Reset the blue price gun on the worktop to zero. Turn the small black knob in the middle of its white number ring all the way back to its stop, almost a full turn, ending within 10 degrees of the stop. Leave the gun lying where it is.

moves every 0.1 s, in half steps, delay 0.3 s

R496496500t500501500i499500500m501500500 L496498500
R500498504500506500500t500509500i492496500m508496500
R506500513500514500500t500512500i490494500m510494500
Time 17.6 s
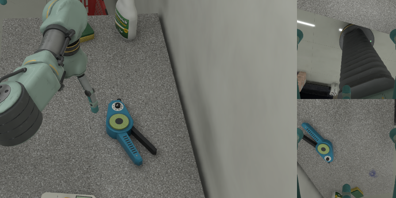C548 R474726456500600500420500560142t500418647i571541647m429541647e455666388 L410700522500600500580500440142t500582647i571459647m429459647e344657543

R516504527500528500500t500511500i491494500m509494500
R525506542500542500500t500508499i491495499m509495499
R537510557500558500500t500506500i491495500m509495500
R546512569501574498500t500505500i491495500m509495500
R551516580501584498500t500506500i490494500m510494500
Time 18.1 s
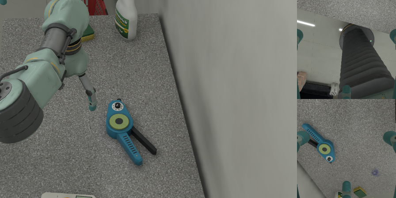C548 R475726458500600500423500564125t500429647i561535647m439535647e456665390 L410700522500600500580500440142t500582647i571459647m429459647e344657543

R555518585501588498500t500507500i490494500m510494500
R556520587501590498500t500508500i490494500m510494500e518508611
R557522586501590498500t500508500i490494500m510494500e517516612
R555526585501590498500t500508500i490494500m510494500e514524613
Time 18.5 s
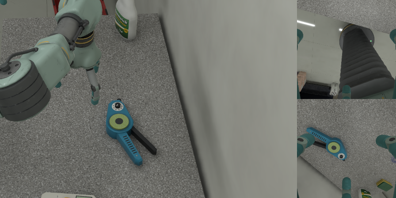C548 R482728468500600500451500587105t500436647i551529647m449529647e458663401 L410700522500600500580500440142t500582647i571459647m429459647e344657543

R555528585501590498500t500508500i490494500m510494500e510528615
R550530579501586498500t500508500i489494500m511494500
R545532571501580498500t500511500i489494500m511494500
R538532560501570498500t500512500i489494500m511494500
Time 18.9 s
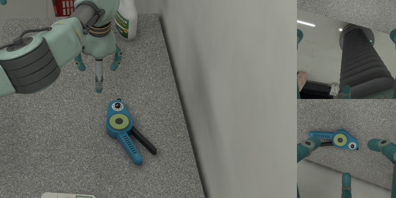C548 R491732481500600500497500600080t500446647i539523647m461523647e460664418 L410700522500600500580500440142t500582647i571459647m429459647e344657543

R531530548501558498500t500512500i489494500m511494500
R523526536501546498500t500512500i493496500m507496500
R515522526503536499500t500512500i495497500m505497500
R507516516501524498500t500512500i496498500m504498500
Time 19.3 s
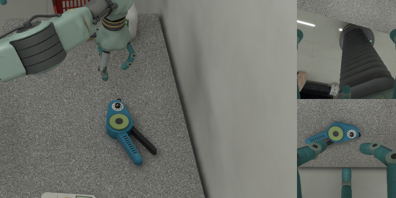C548 R500738493500600499541501591053t500458647i527516647m473516647e461668434 L410700522500600500580500440142t500582647i571459647m429459647e344657543

Rt500501499i497498499m503498499
Rt500508497i487492494m513492494
R496498500500502500500t500505500i499499500m501499500
Rt500508498i493496497m507496497
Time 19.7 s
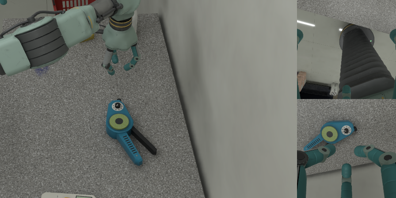C548 R503742498500600500561500580032t500473647i519512647m481511647e461672441 L410700522500600500580500440142t500582647i571459647m429459647e344657543

Rt500512495i488493493m512493493
Rt500500501i501501500m499501500
Ri508504503m492504503
hold
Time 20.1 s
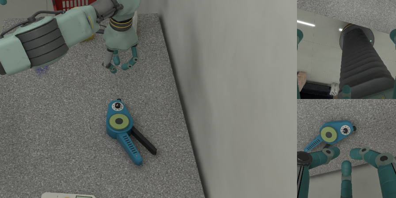C548 R504743499500600500563500578018t500480646i513508645m487508645e461673442 L410700522500600500580500440142t500582647i571459647m429459647e344657543

R495494497
R492492497
Rm499501501
R492494497
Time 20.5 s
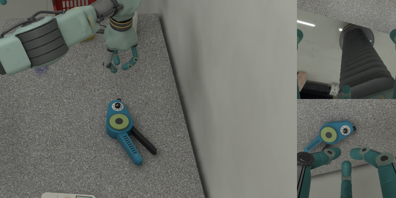C548 R504743499500600500563500578020t500480646i515508645m485508645e461673442 L410700522500600500580500440142t500582647i571459647m429459647e344657543

hold
hold
hold
R497500498 L496502500
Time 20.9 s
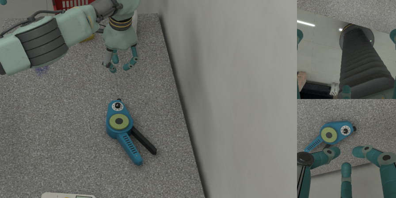C548 R503742499500600500562500578025t500480647i518510646m482510647e461672442 L410700522500600500580500440142t500582647i571459647m429459647e344657543

R497512498e502526508 L496514500e504518498
R497530498e502544508 L496530500e504536498
R496550500e502562508 L497550498e506556499
R497564498e502570508 L497566498e505568503
R497562498e501568510 L497564498e506566502
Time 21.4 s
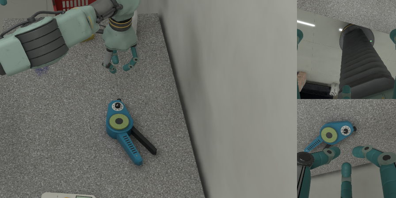C548 R503743498500600500562500578025t500480647i518510646m482510647e461672442 L410701522500600500580500440142t500582647i571459647m429459647e344658543

R497558498e499564509 L496560500e504562500
R494552498e499562509 L496552500e504558498
R494550498e499562509 L496552500e504558498
R496550500e499562509 L496552500e504558498
